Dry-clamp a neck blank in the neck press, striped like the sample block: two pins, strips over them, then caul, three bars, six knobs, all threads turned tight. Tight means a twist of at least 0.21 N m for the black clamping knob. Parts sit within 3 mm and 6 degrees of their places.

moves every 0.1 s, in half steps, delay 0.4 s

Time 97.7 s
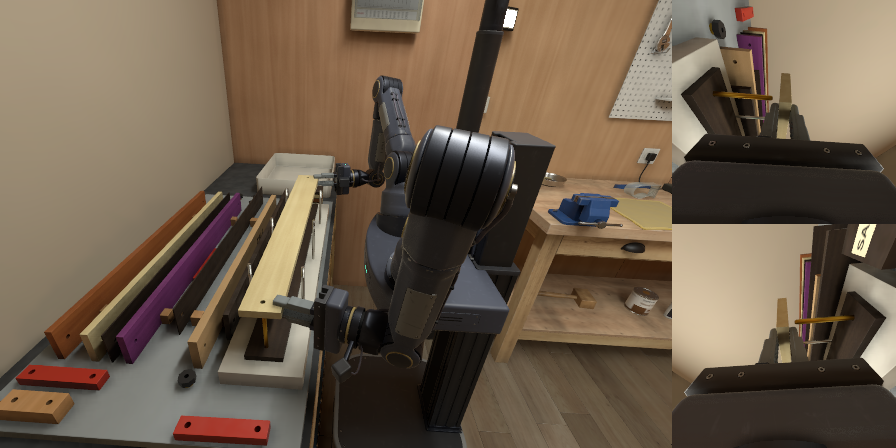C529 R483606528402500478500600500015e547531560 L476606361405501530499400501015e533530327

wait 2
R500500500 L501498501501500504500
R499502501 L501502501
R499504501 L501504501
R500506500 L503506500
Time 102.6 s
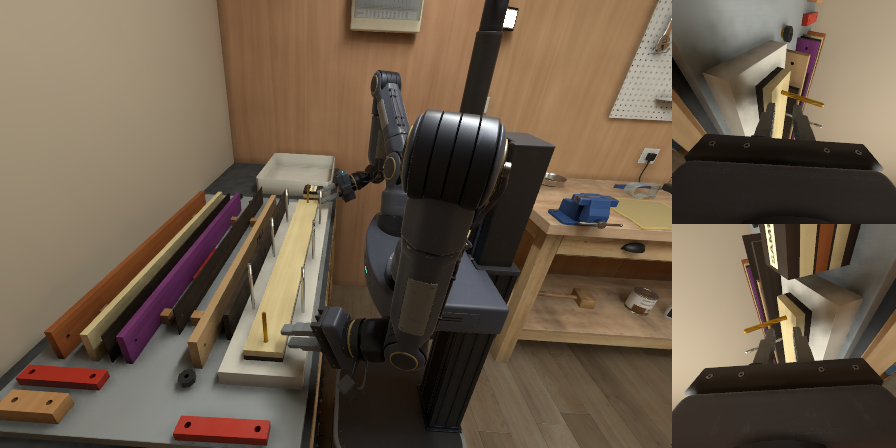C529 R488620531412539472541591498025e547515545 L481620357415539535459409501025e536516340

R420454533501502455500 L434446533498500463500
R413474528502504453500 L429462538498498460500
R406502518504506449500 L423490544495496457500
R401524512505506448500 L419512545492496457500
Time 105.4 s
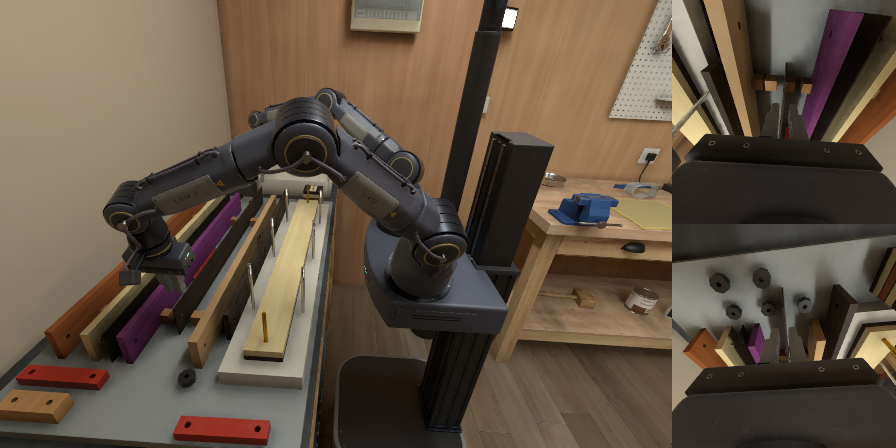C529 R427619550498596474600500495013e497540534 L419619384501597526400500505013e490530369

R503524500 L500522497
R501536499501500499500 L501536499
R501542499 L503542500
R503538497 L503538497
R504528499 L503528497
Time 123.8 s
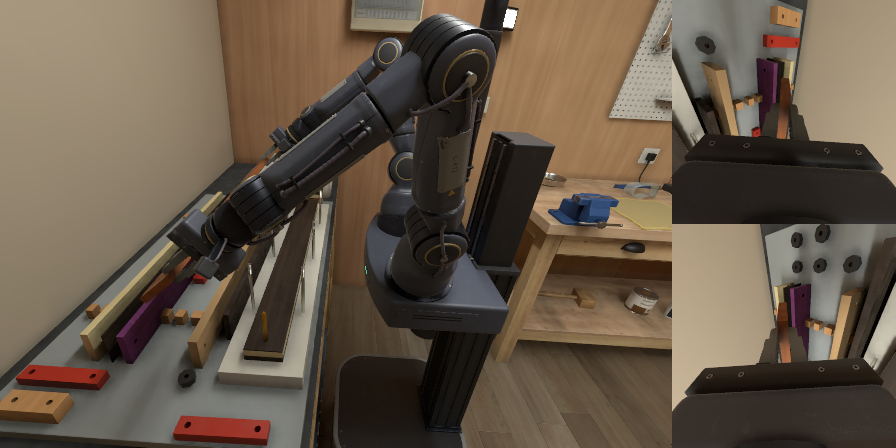C529 R440591530425566493566575497014e541503522 L433591363426566513434425502014e535503362

R588506496499496542500 L588504499505506543500
R576516496501498547500 L579514499503504547500
R574526496501498550500 L574524498503502550500
R564542497502498545500e392572613 L561542500503502547500e385572392
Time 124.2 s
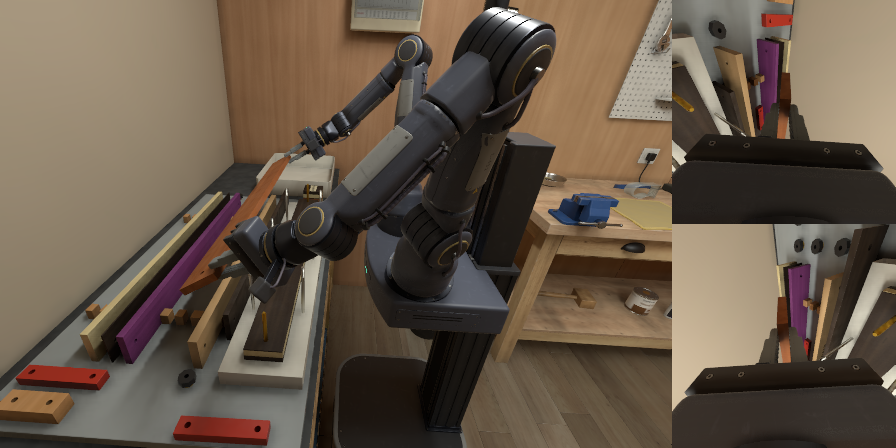C529 R461587529415548478550587498014e558501522 L455587362417548528450413502014e552501362

R555560497502498542500e401616648 L554560498502500542500e392616357
R537566498501500530500e434628636 L538564496504500530500e433626364
R520564500500500514500e459606593 L521562499503500514500e462606406
R508546500 L508546500503500506500
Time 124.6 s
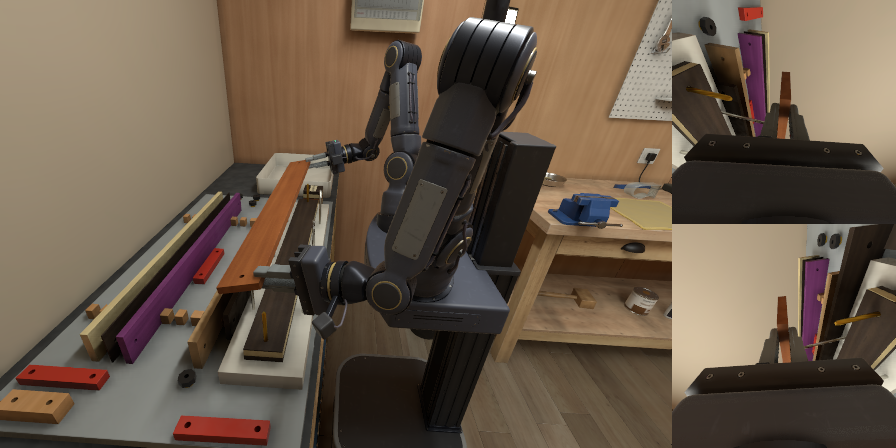C529 R478592528404517478517599499014e551504527 L471592361406517530483402501014e545504357

R503522500
hold
R503500500 L503498500
hold
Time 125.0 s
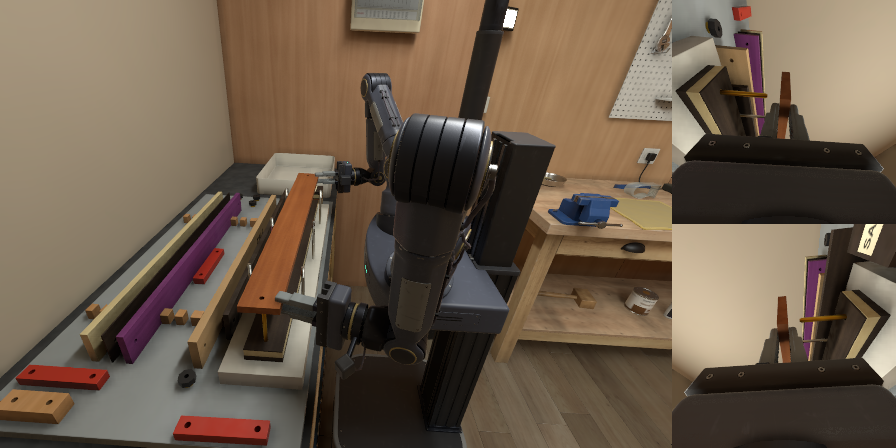C529 R484605528402500478500600500014e536527554 L478605361405500530500400501014e529526331

hold
hold
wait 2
R501498501
hold
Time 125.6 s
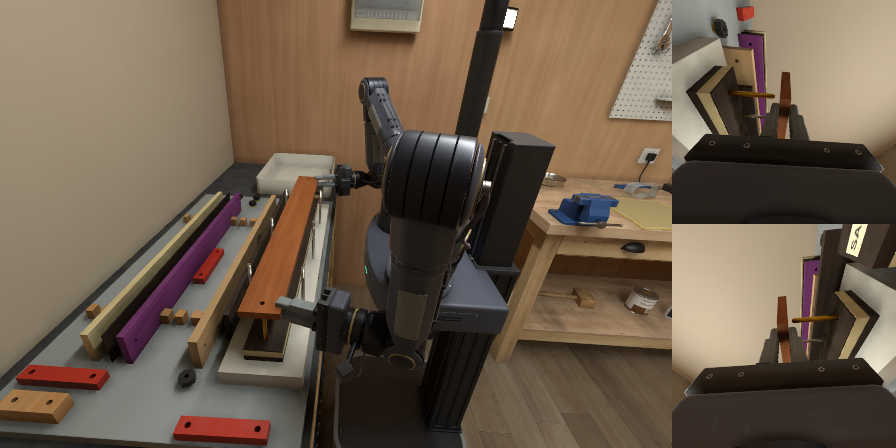C529 R484607528402500478500600500014e534531556 L478607361405500530500400500014e527530329

hold
R501500501
R503504500 L501502499
R503506500 L501508499
R503508500 L503510497
R503510500 L503508497
R504508501 L503508500
R503508503 L503508500
hold
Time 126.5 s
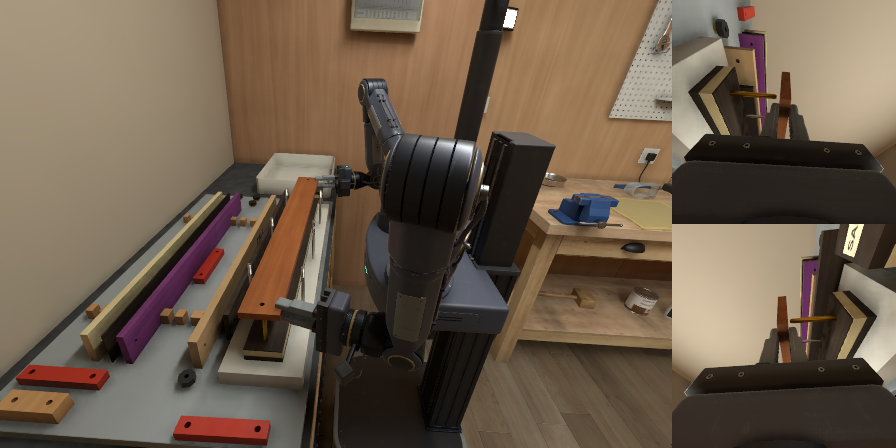C529 R484608528402500478500600500014e533532557 L478608361405500530500400500014e526531328

L501500499
hold
R503498500
R503500500 L501500499
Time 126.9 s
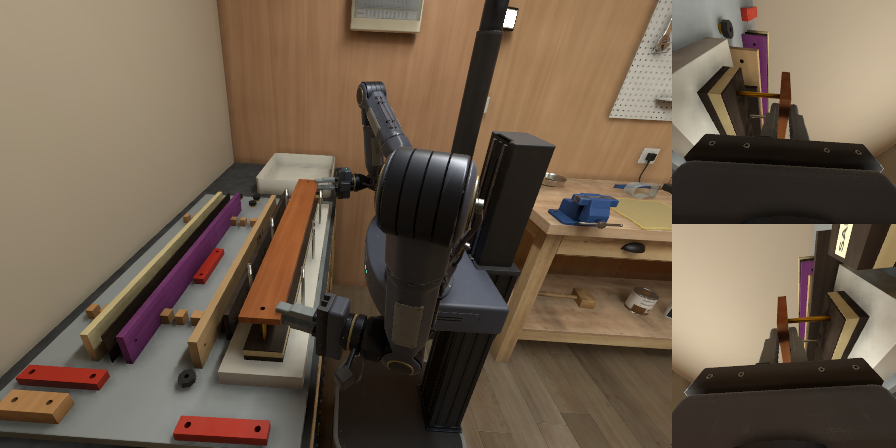C529 R484610528402500478500600500014e532535559 L478610361405500530500400500014e525535326

R503512500 L501510499
R501524501 L503522500
R500538500 L504536499
R500546500 L503544497
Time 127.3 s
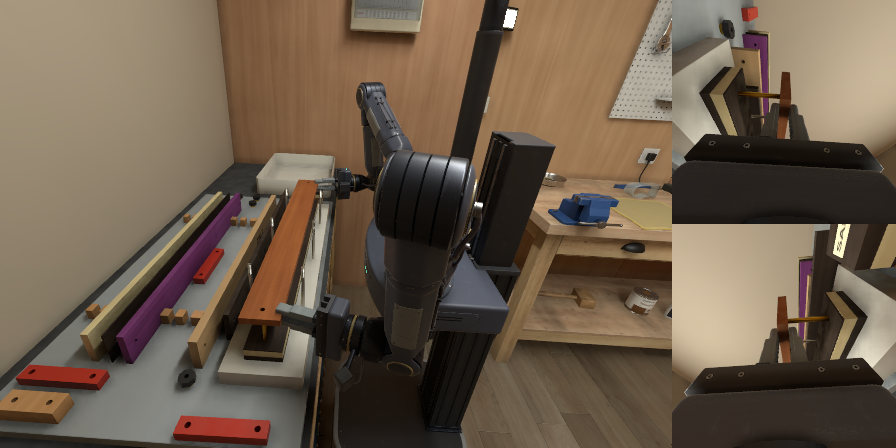C529 R484610527402500478500600500014e532535559 L478611361405500530500400500014e525535326

R500540500 L501538499
R501530501500500500510 L503528500501500499510
R499516501502500493509 L500516500502500493509
R499504501500500486500 L500504500500500486500
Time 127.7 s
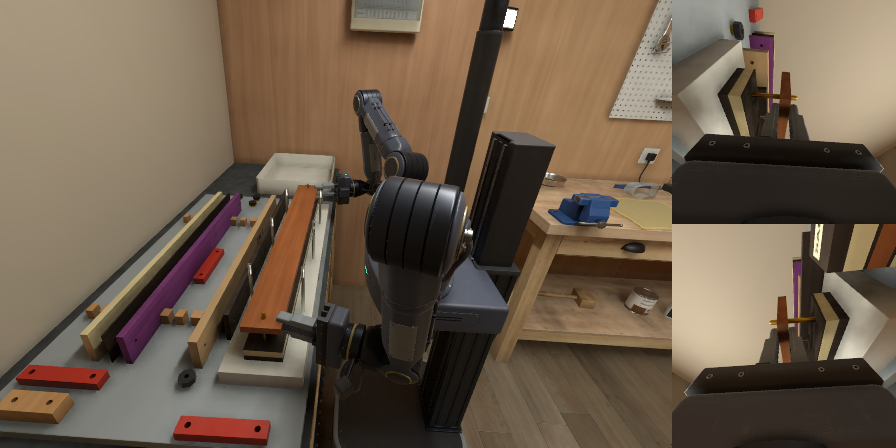C529 R484618527402500478500600500014e529545563 L478618361405500530500400500014e522544322

R499498501499502479500 L500498500500500480500
R500498500499502473500 L500498500500500475500
R500502500499500470500 L500498500499500470500
R503500500499498470500 L503500500499500470500
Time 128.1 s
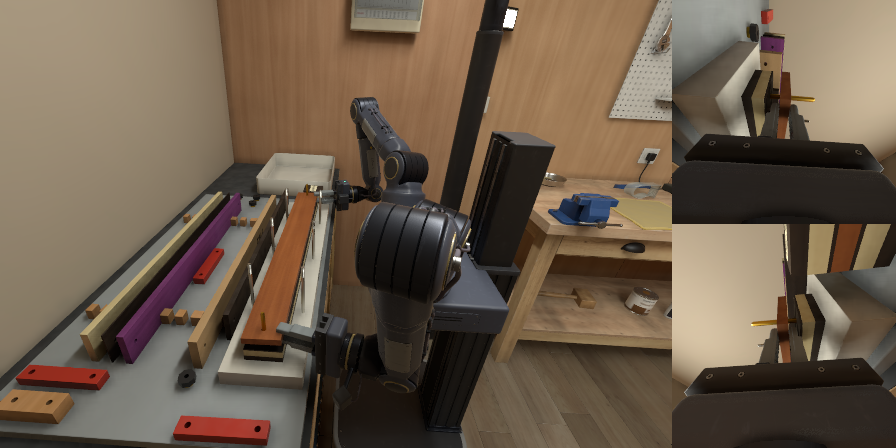C529 R483623527403504478504600500014e528548564 L477623361405504530496400500015e521548321

R508500500500500480500 L508498500500500480500
R516500499500500489500 L513498499499500490500
R518500499500500492500 L514498500499500493500
R520500500500500492500 L514498500502500493500
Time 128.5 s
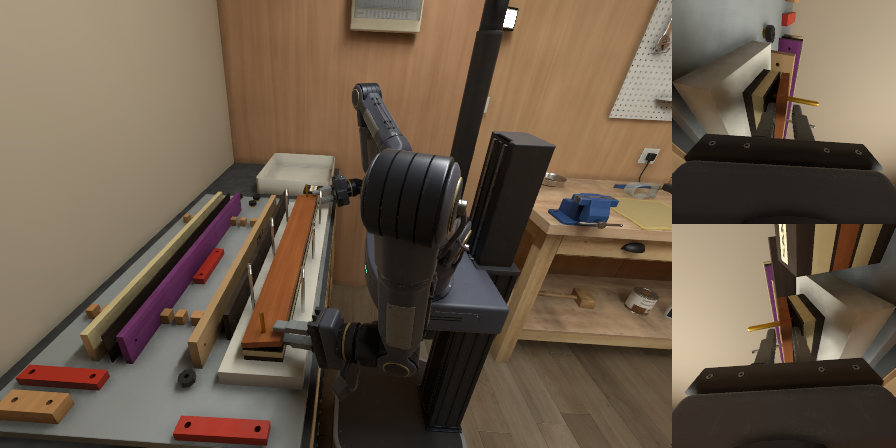C529 R483623528406525478526596499023e529532555 L477623361408526529473404501023e522532330

R521500499 L517498500
R521500499 L517498500
R523500500 L520498500
R523498500 L520498500
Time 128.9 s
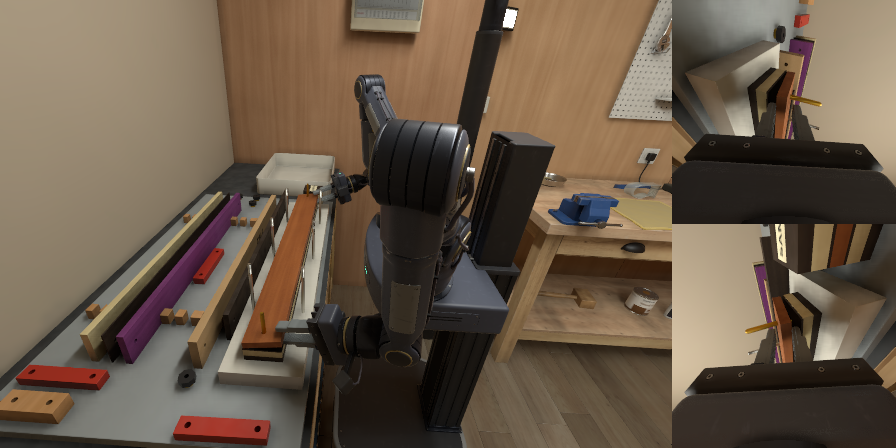C529 R484623527408531478532595499023e530528553 L479623361410532529467406501023e524528332

L513500499
R504500499
hold
hold
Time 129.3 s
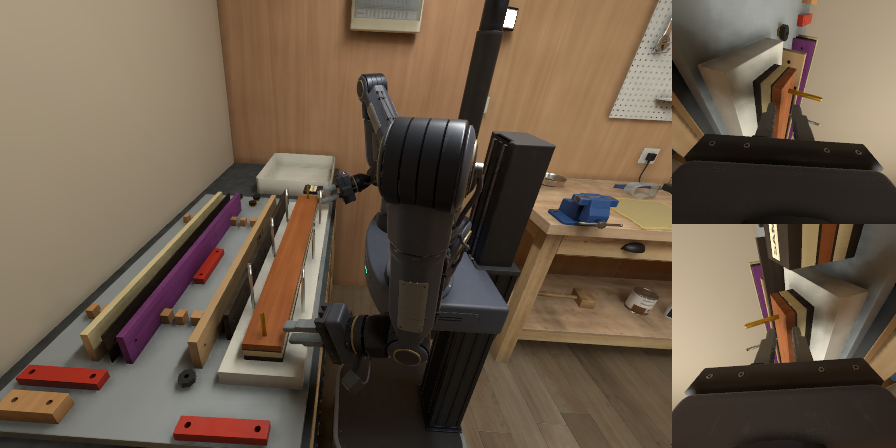C529 R489623527408533478534594499023e532528553 L483623361410532529466406500023e526527332

R498476516496494493490 L497476486500506492490
R492450530493488484500 L491452470503512483500
R484426541492484474500 L479428461506516475500
R468414542491484467500 L462416461509518466500
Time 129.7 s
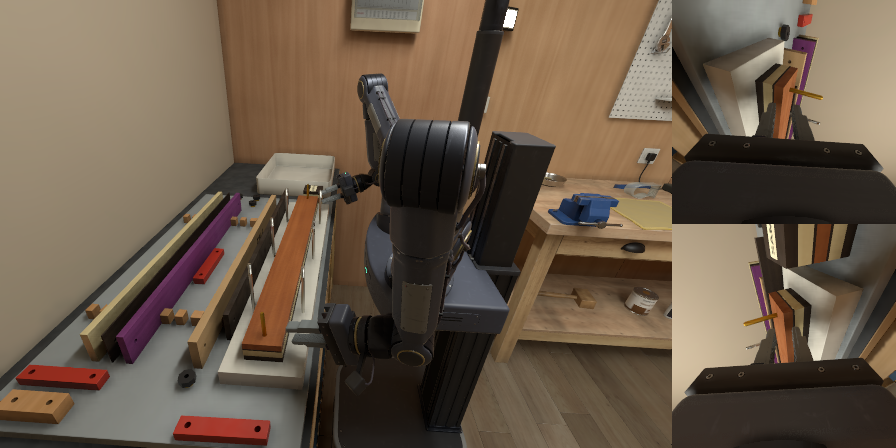C529 R490623527408533478534594499023e533528553 L484623361410532529466406501023e526527332

R443414533494490462500 L441416471505512462500
R423426516496496459500 L424426487501504460500
R409436507501502460500 L409436501496498459500
R404450501506506461500 L404450507491494459500
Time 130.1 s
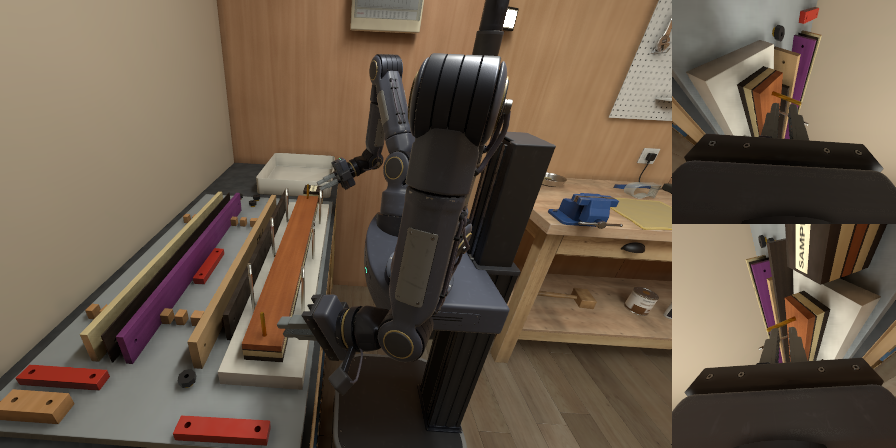C529 R487611534416544467547588498013e541513540 L480611354419544539453412501013e535512345

R400480494515510461500 L402480511482490461500
R394506491523514461500 L395506515472486463500
R390522487529516461500 L391520519465484464500
R389526485535516461500 L391526519462484464500
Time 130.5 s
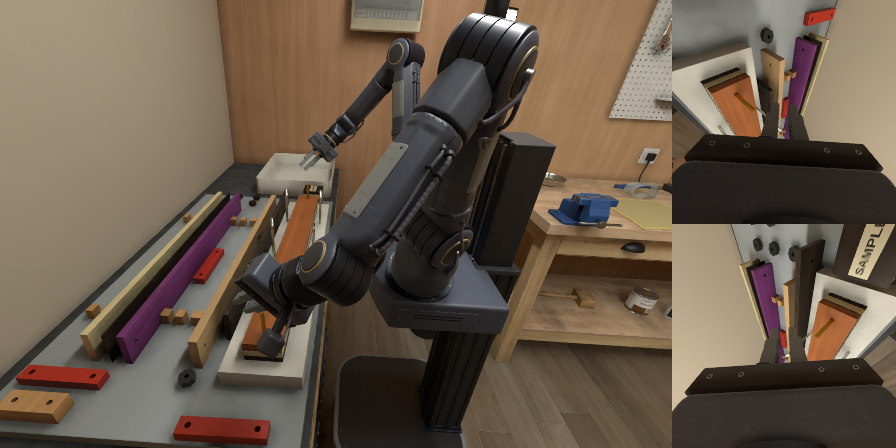C529 R469596538434566465571570499013e552502525 L462596352437566541429430504013e546503359

R390528487536516460500 L392528521462484464500
R396528487535516461500 L396528519462484464500
R403526488533514462500 L403524518464484465500
R415522490529512467500 L416522514468486470500
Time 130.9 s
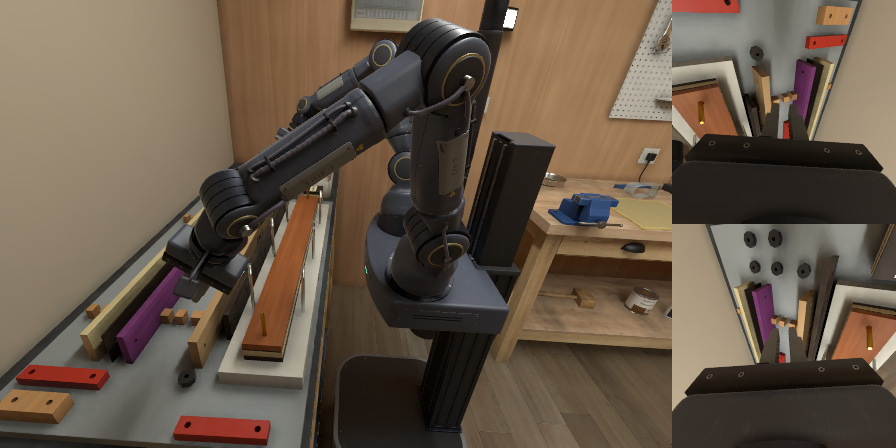C529 R445597536454588485589546502013e539504524 L438597356456588519412453509013e533504360

R421524490526512472500 L423524513472488474500
R427538493520508481500 L429538510479490481500
R431552495514506486500 L431552509485494484500
R443556499509504492500 L443556505490496490500
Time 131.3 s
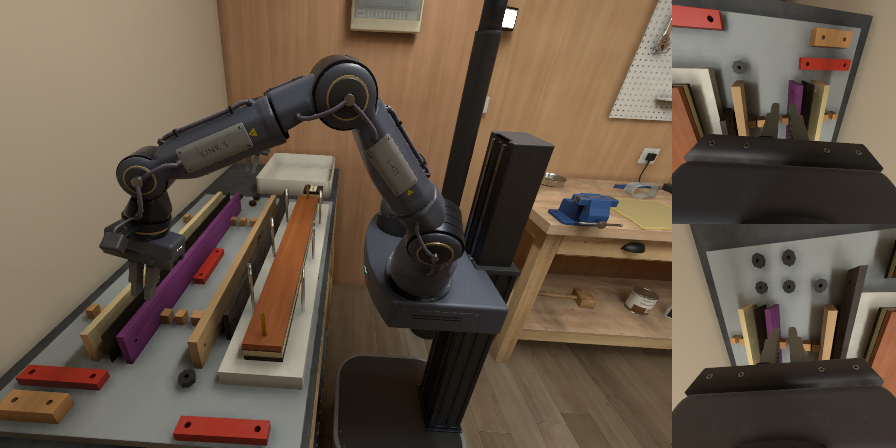C529 R422603533481598511598519501013e508514510 L415602360479597490402480508013e503514376

R456556501 L456556503
R474540502 L476540501
R493516501 L493516498
L501500499
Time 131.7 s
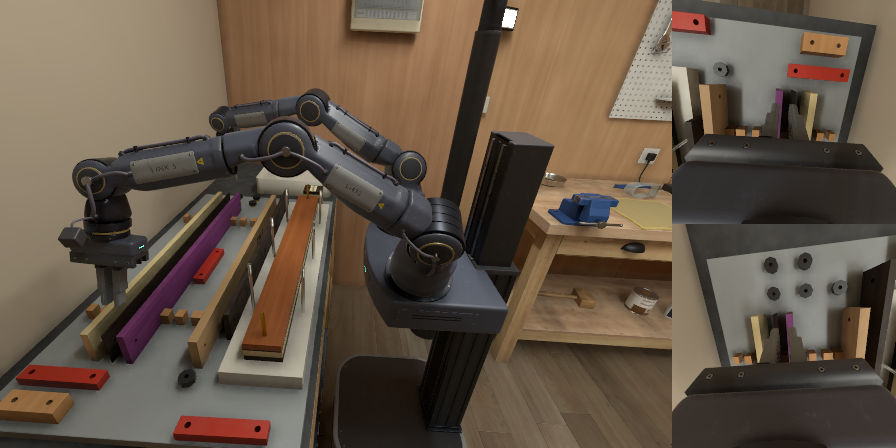C529 R405612531497597525600504496013e485538501 L399612363495597475400496504013e481538387

hold
hold
hold
hold
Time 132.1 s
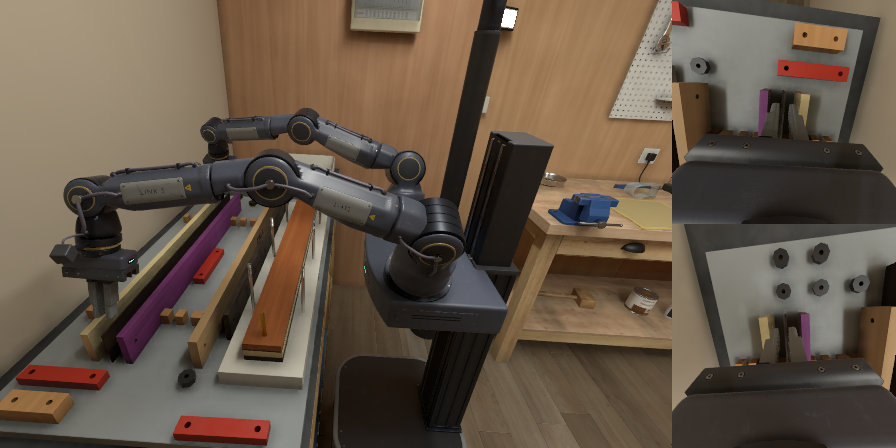C529 R400619532497597526600504496013e479552502 L394619363496596474400496503013e475553387

R504498507 L503498509
R504500513501500499500 L500500514500502500500
R503510511 L500508511
R503522503500500500500 L503522503
R501534499 L503536500
R503542500 L503542500
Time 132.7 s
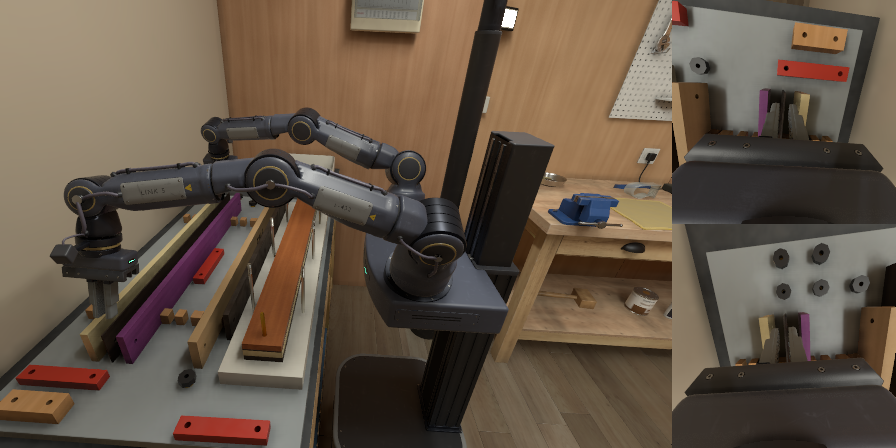C529 R400619533497597526600504496013e479553503 L394619364495596474400496503013e474553388

R503540500 L503538500
R504528499 L503526500
R504514499 L503514500
R503502500
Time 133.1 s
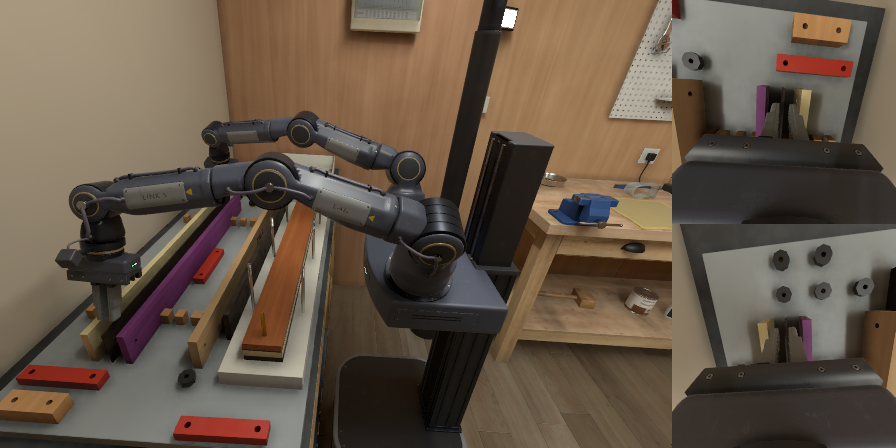C529 R400623534498596526600503496013e478555503 L393623365495596474400496504013e474555388

hold
R503498500500500500487 L504496501500500500487
R504498499
hold
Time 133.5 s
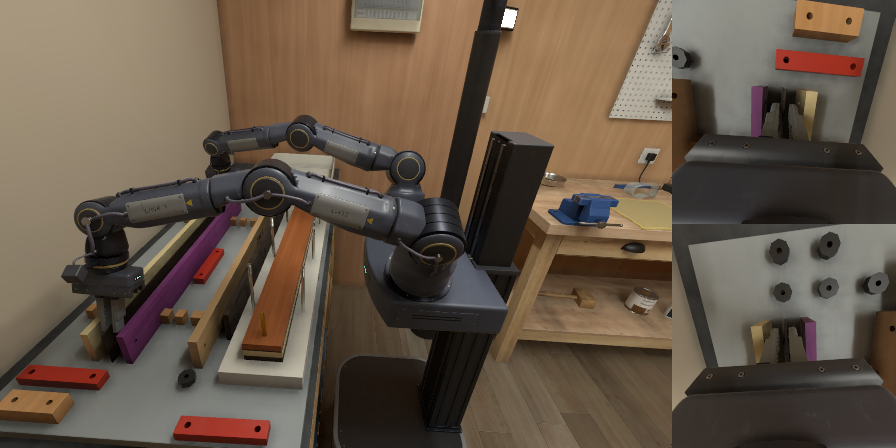C529 R400630534498596526600503496013e477558503 L393630365495596474400496504013e473558388

hold
hold
hold
hold
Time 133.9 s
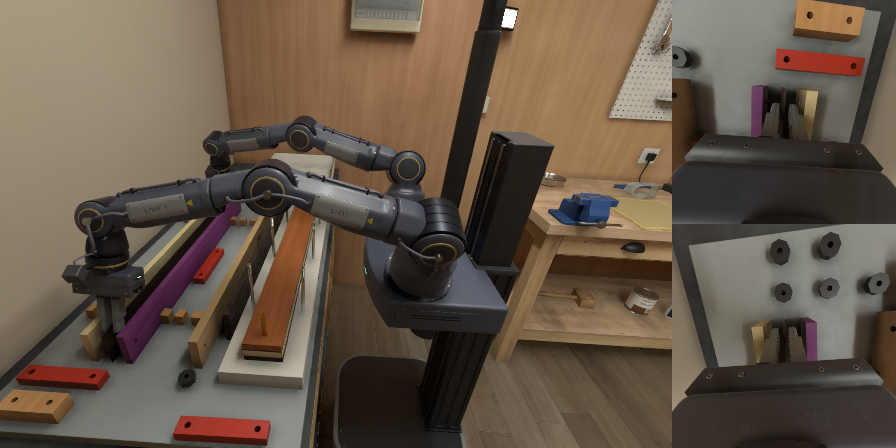C529 R400630534498596526600503496013e477558503 L393630365496596474400497504013e473558388

hold
R500488500 L500490500
R500478500 L500480500
R500468500 L500468500
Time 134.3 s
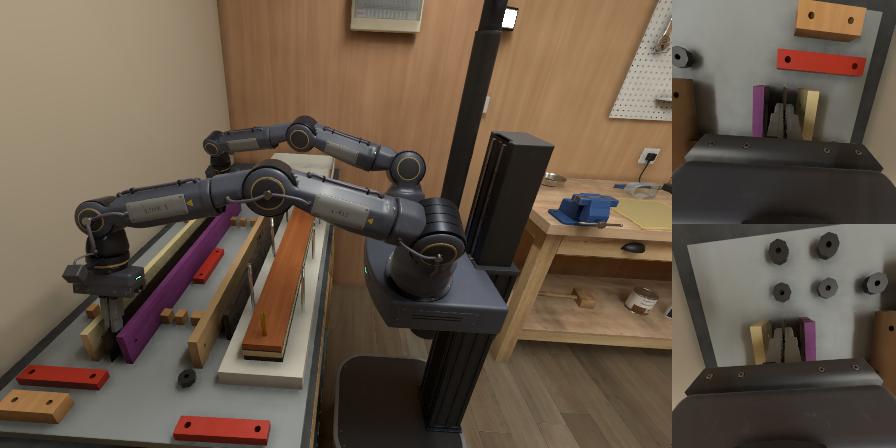C529 R400630534498596526600503496003e477559503 L393630365496597474400497504002e473558388

R500462500 L501462499
R500458500 L501458499
R503452500 L503454500
R516428499500500503500 L513428499501500504500
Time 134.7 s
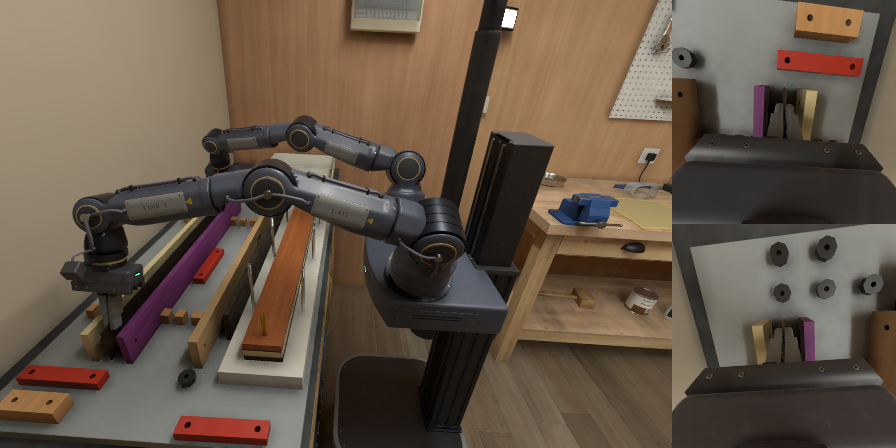C529 R400628534499596526600502496002e477558503 L393628365497597474400497504002e473558388

R530404499500500506500 L528404498500500506500
R542420498500500511500 L542420498500500511500
R548454498501500516500 L548456498501500516500
R548468498501500518500 L548470498501500518500
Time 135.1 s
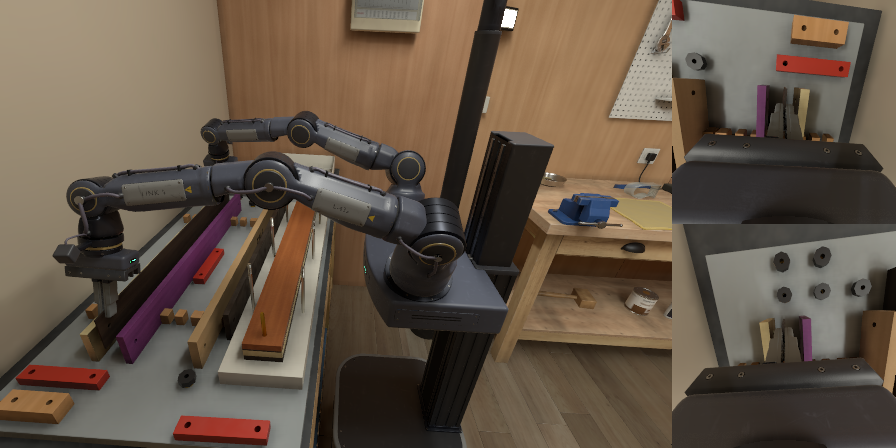C529 R400619534498596526600503496002e478555503 L393618365496597474400496504002e474554388

R547470499501500518500 L547470497501500518500
R555472497495498524500 L555470497505502523500
R569472497488496531500 L569472497514504531500
R582470496481494538500 L584470494521506536500
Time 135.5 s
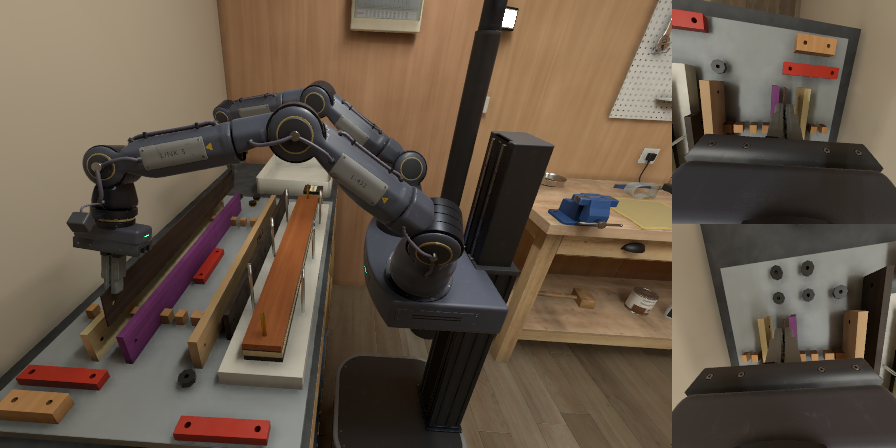C529 R409604533488596527599513496002e489532501 L402604365486596475401486504002e485532389

R593468496478490543500 L595468495523510541500
R602468493478488549500 L602468496526514547500
R585472496482490539500 L584472497521512539500
R554482495490492524500 L552482497512508524500
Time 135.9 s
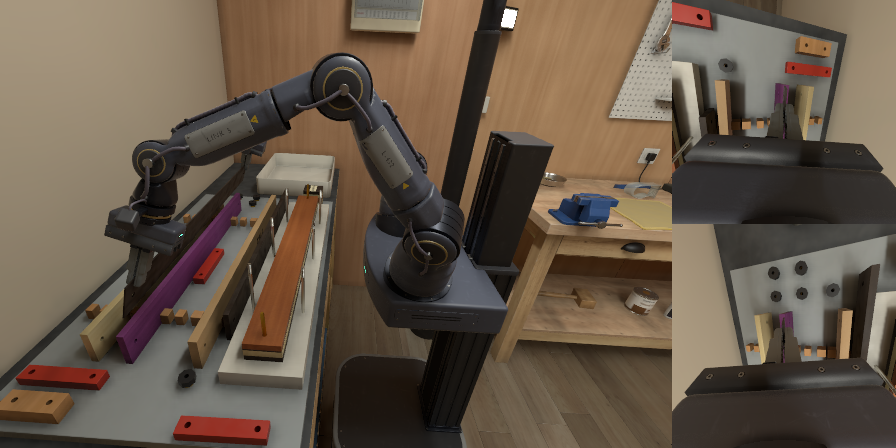C529 R421598532468592522594533497003e507513502 L415598364466592481406466504003e503513386

R531490498493494515500 L530490499508506514500
R528492498493494515500 L530490499508506514500
R534488498493492515500 L535488499510508516500
R537486495493492515500 L537486501507508516500
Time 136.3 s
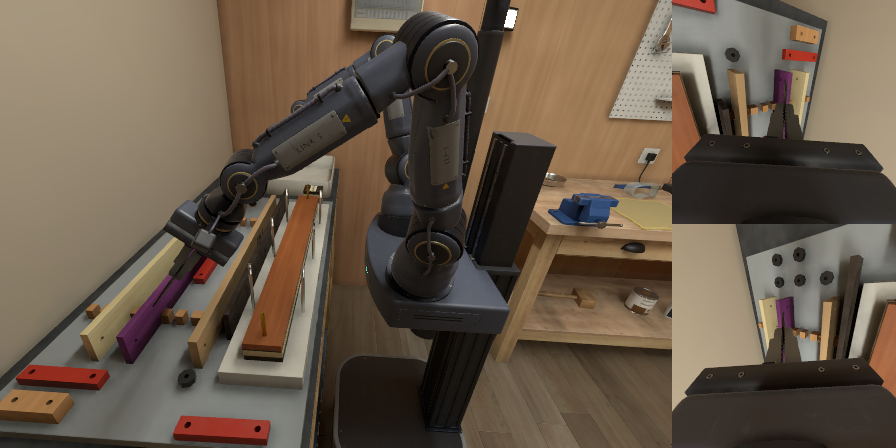C529 R441592531440579507579561497003e537501515 L434592363439579498421439503003e532501370

R533486496493494515500 L533486499507506516500
R527492496494494514500 L527492502507506513500
R523492498496494513500 L523492500505506511500
R521494496497492511500 L521492502505508511500
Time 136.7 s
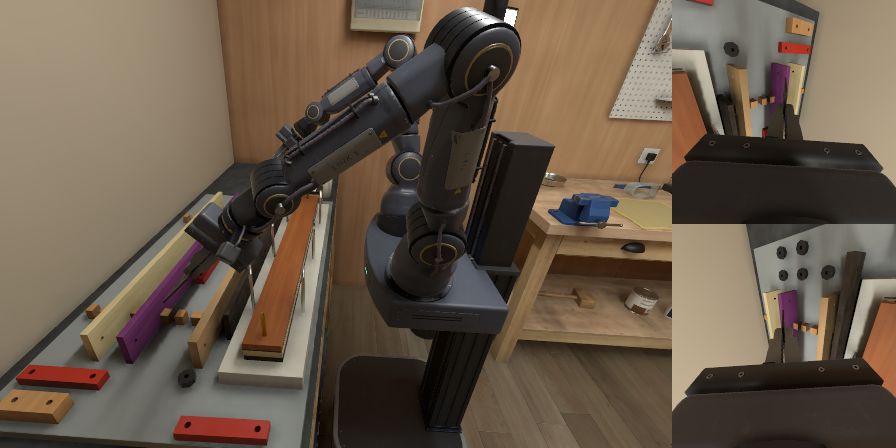C529 R448590530430571500571570497003e551501522 L441590363430571506429429503003e545501362

R521494496496492510500 L521494502505508511500
R521494496496492513500 L520494500505508511500
R521496496496492513500 L523494500504508513500
R521496499496492513500 L523496500504506513500
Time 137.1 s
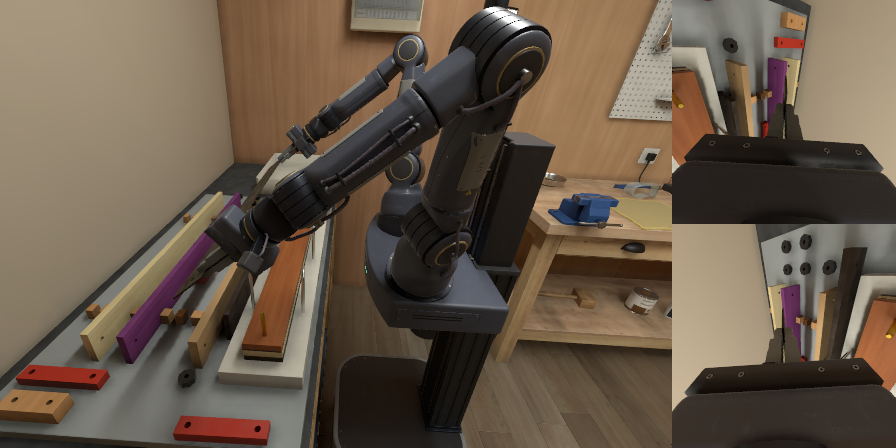C529 R453589530424565496565576497003e556501522 L446589363425565510435424502003e550501361

R523496498496492513500 L523496500504506513500
R523496498497494511500 L521496499505508511500
R534500495494488520500 L535500499508512520500
R558506494492480535500 L558506500512520536500
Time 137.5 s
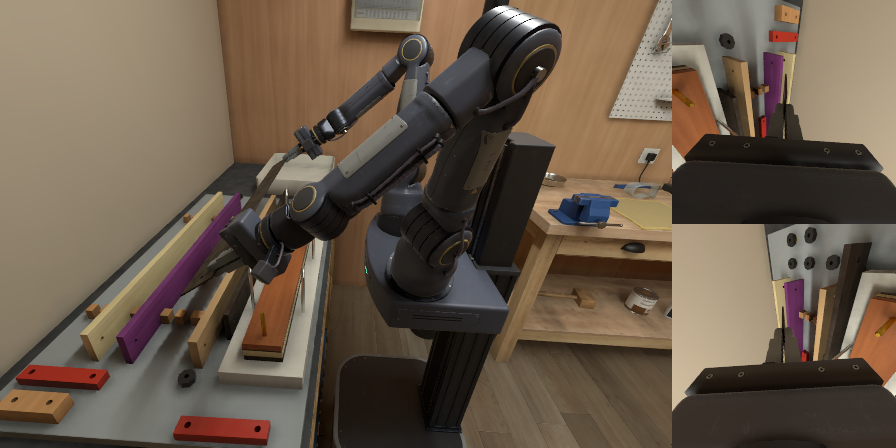C529 R457588529419558492558581498003e559501521 L451588362420558515442419502003e554501363

R574512493493480548500 L574512498510520548500
R574518493498488552500 L574516498506510552500
R569534494501496550500 L568532498505504551500
R557556495501498541500e404600637 L557554498503502544500e400600368
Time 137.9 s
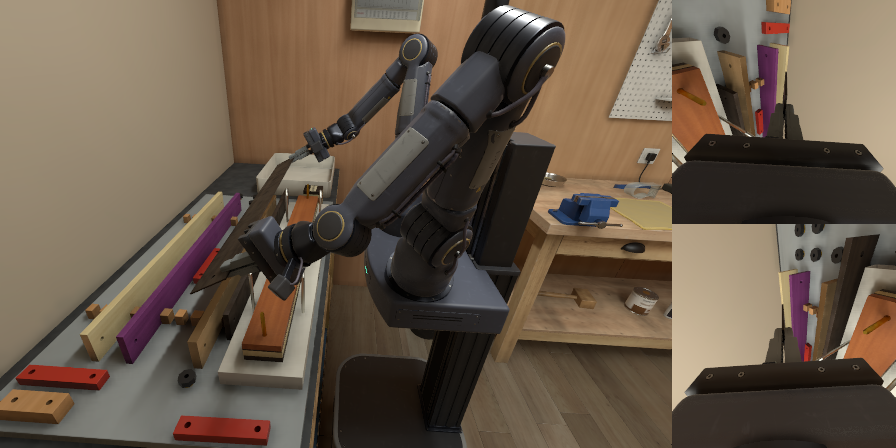C529 R464588529413546484547588498003e561500520 L457588362414546523453412502003e555500363

R542570498501498533500e431630647 L542568498502500534500e432628357
R527570499500500520500e457622617 L527568499502500520500e464620388
R510558499 L510556499e479586435
R503534500 L503534500501500501500
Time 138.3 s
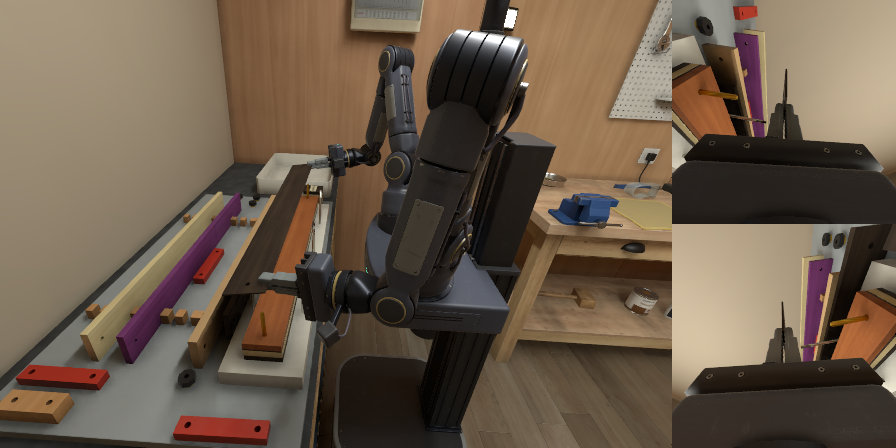C529 R479594528403512478512599500003e547507533 L472594361405512530488401501003e541507351

R503512500500500500500
hold
hold
hold
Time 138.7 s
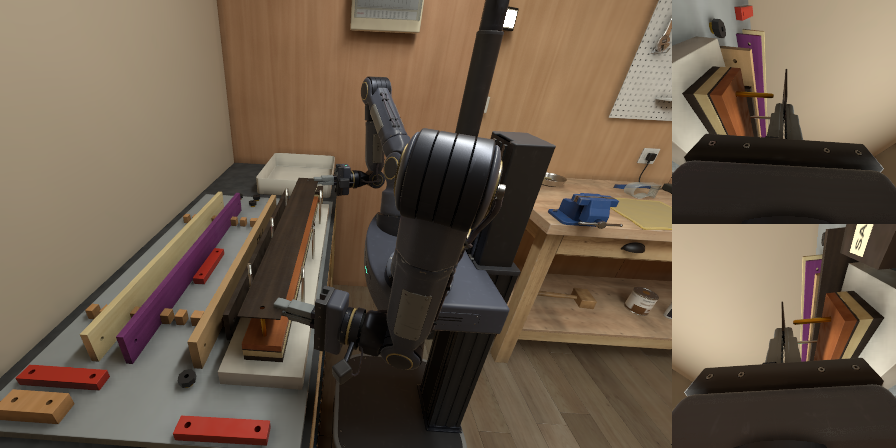C529 R483607527403500478500600500002e536530557 L477607361405500530500400500002e530530328

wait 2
R501502507 L500500508
R501504516 L497502514
R501506510 L498506510501498501500
R503506503503500500500 L501508501
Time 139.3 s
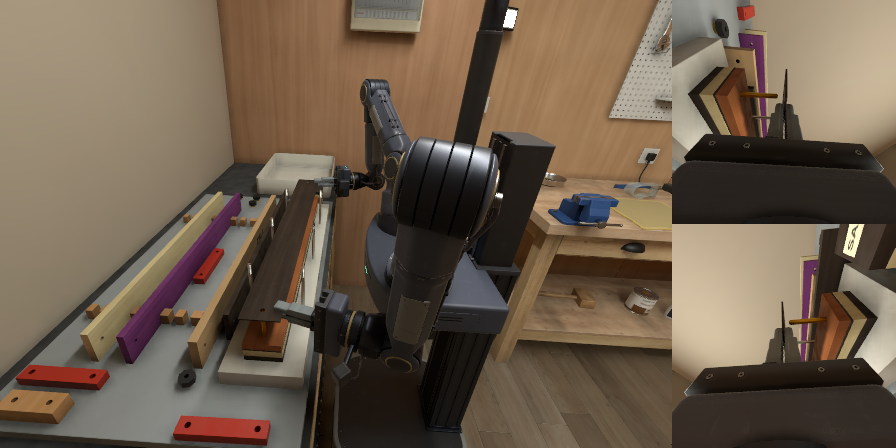C529 R483608527403500478500600500002e536532558 L477608361405500530500400500002e530532327

R503508500 L501508499
R503508500 L501510499
R500508500 L501510499
R500508500 L503508500
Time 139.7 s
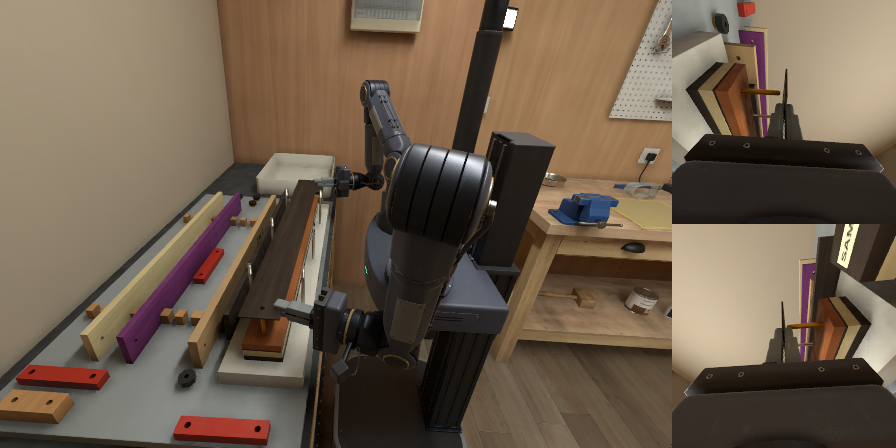C529 R483609530402500478500600500002e536533558 L476609363405500530500400500002e528533326

R503504500
hold
L501498499
hold
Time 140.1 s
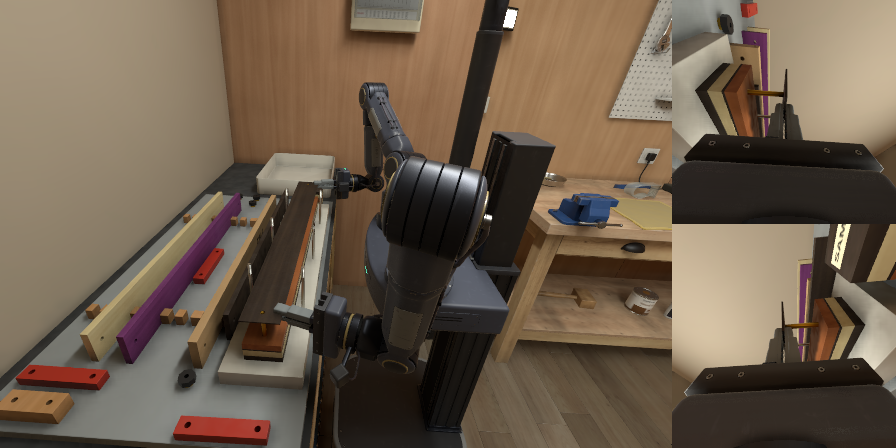C529 R483611529403500478500600500002e534536560 L476612363405500530500400500002e527537324

R501502501 L500502500
R500516500 L503514500501496501500
R500532500 L503528500
R500538500 L503534500
R500536500500502497511 L503534500501500499511
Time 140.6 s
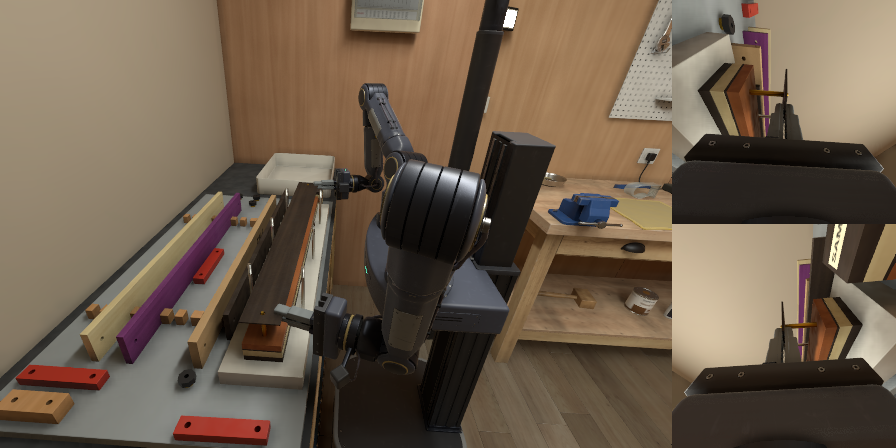C529 R483612529402500478500600500002e535536560 L476612363405500530500400500002e527537324

R500522500500502492500 L501522499500500492500
R499508501499502484500 L500506500500500486500
R499500501500502477500 L500498500499500479500
R500498500500500475500 L500500500499500473500
